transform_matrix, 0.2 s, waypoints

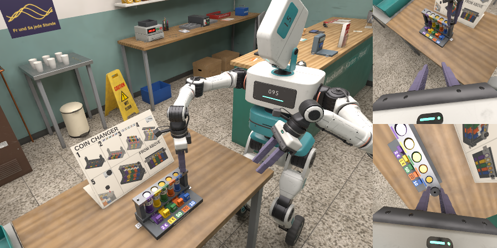R 618 -169 148, 0 0 -100, -66 -75 0, 29. L 528 128 245, 39 -43 -82, -75 -66 -1, 45. Base. Camera 1215 419 878, -63 -57 -53, -64 76 -6
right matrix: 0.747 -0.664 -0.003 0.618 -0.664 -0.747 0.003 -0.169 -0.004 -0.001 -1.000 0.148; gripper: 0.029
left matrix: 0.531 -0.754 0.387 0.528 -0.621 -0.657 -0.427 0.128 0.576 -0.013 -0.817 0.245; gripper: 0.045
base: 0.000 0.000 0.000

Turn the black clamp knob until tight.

right matrix: -0.016 -1.000 0.001 0.618 -1.000 0.016 0.004 -0.170 -0.004 -0.001 -1.000 0.149; gripper: 0.023
left matrix: 0.529 -0.757 0.383 0.528 -0.623 -0.654 -0.429 0.128 0.575 -0.012 -0.818 0.246
base: 0.000 0.000 0.001
